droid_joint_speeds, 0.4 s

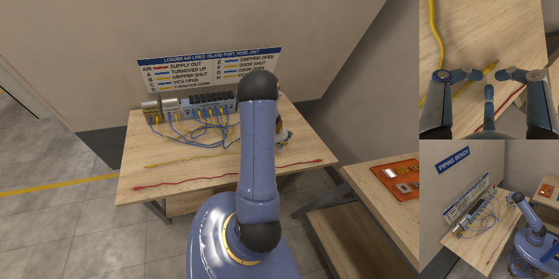R joints 5 40 -31 113 -31 17 150, 431 -348 33, 2 -54 -84, -85 -45 27, 24, tips 0 -20 133, 17 10 132, -17 10 133. Torso joints 542. Base. Head -12 52. Camera 14 135 709, 60 -13 -79, -21 -98 0

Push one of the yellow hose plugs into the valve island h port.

[0.10, 0.18, 0.02, -0.13, 0.07, -0.05, 0.03, 0.83, 0.000, 0.000, 0.000, 0.000, 0.000, 0.000, 0.000, 0.000, 0.000, 0.000, 0.000, 0.000, 0.000, 0.00, 0.00]
